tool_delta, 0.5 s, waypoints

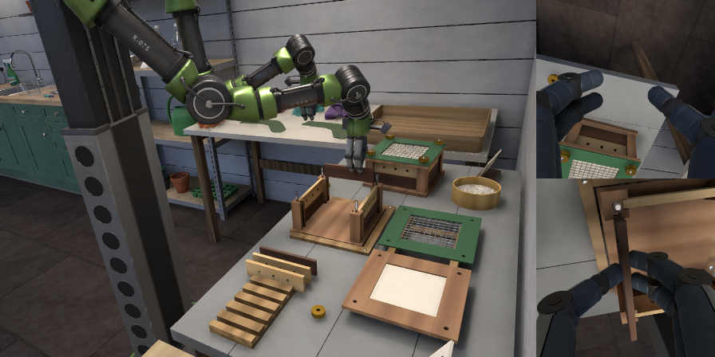R 203 427 989, -7 99 -11, -52 -13 -84, 1, tips 0 -9 144, 12 9 147, -12 9 146. L 114 361 1344, 0 100 0, 38 0 92, 41, tips 0 30 145, 12 -29 146, -12 -29 146. Base. Camera 565, -4 40 91, 99 10 0

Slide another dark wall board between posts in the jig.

R500498510499500500499t500527484i500475486m500475487 L500500500t500500500i500500500m500500500 B500500500
